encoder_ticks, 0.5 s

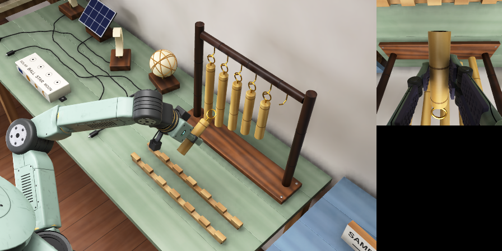R joints -56 111 55 110 82 89 132, 722 -69 202, 55 -16 -82, 25 97 -2, 26. Torso joints 425. Camera 35 -533 1141, 56 39 -73, 58 -82 0
1408,3308,2679,3297,2986,3057,3553,26,425

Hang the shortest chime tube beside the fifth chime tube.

1539,3305,2725,3330,3257,2939,3409,20,424
